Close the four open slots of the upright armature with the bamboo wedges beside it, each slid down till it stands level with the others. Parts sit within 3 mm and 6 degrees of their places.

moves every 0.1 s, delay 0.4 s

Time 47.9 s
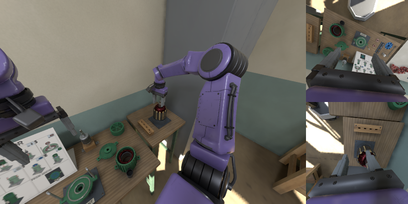C535 R511602389499600499419500559063e546518319 L431565290500600500437500422094e429515207

hold
hold
hold
hold
hold
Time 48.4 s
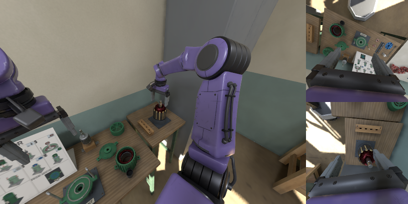C535 R512599387499600499419500559094e542515315 L431564290500600500437500422094e429515206

hold
hold
hold
hold
hold
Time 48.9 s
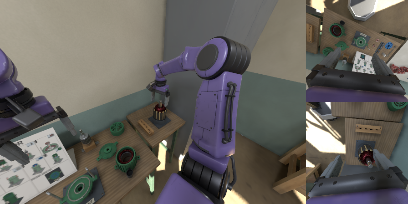C535 R512599387499600499419500559094e542515315 L431564290500600500437500422094e429515206

hold
hold
hold
hold
hold
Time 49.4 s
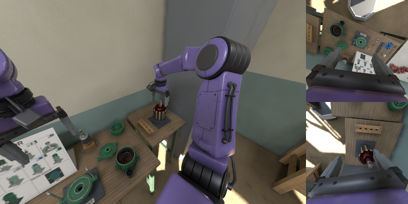C535 R512599387499600499419500559094e542515315 L431564290500600500437500422094e429515206

done
